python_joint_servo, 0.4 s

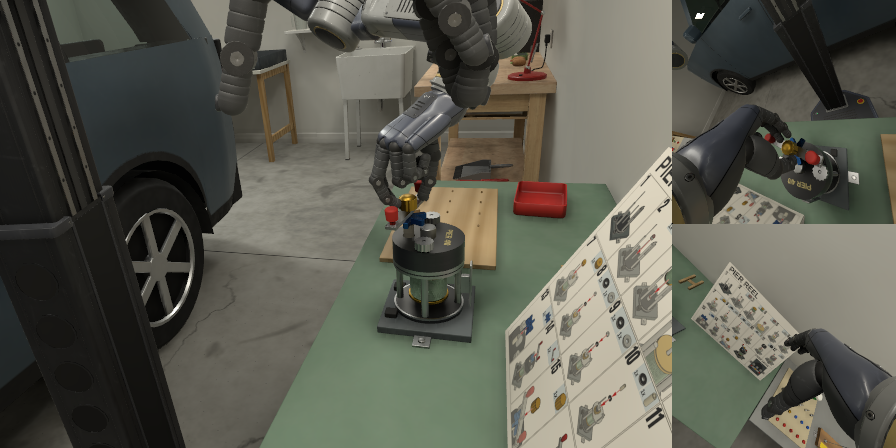R joints 93 49 -53 121 60 -100 1, 369 -392 1248, 0 0 -100, 100 0 0, 96, tips 15 -12 123, 21 106 124, 4 106 125, -13 107 122, -28 104 102. L joints 1 56 -66 51 84 -100 -113, 415 -19 1038, -1 0 -100, 93 36 -1, 28, tips 15 -25 124, 24 -68 125, 6 -68 125, -10 -40 66, -21 -39 60. Torso joints 818. Base. Camera 389 -649 1288, -11 90 -42, 99 8 -8
right.servo_j([1.617, 0.853, -0.922, 2.106, 1.055, -1.739, 0.011])
right.gripper.move(0.096)
right.move_thumb(0.015, -0.012, 0.123)
right.move_index(0.021, 0.106, 0.124)
right.move_middle(0.004, 0.106, 0.125)
right.move_ring(-0.013, 0.107, 0.122)
right.move_little(-0.028, 0.104, 0.102)
left.servo_j([0.013, 0.973, -1.159, 0.889, 1.462, -1.737, -1.964])
left.gripper.move(0.028)
left.move_thumb(0.015, -0.025, 0.124)
left.move_index(0.024, -0.068, 0.125)
left.move_middle(0.006, -0.068, 0.125)
left.move_ring(-0.010, -0.040, 0.066)
left.move_little(-0.021, -0.039, 0.060)
torso.move(0.818)
base.move(0.000, 0.000, 0.000)

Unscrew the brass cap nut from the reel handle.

left.servo_j([0.013, 0.967, -1.160, 0.884, 1.457, -1.730, -1.970])
left.gripper.move(0.018)
left.move_thumb(0.015, -0.028, 0.124)
left.move_index(0.024, -0.059, 0.125)
left.move_middle(0.006, -0.061, 0.125)
left.move_ring(-0.010, -0.040, 0.065)
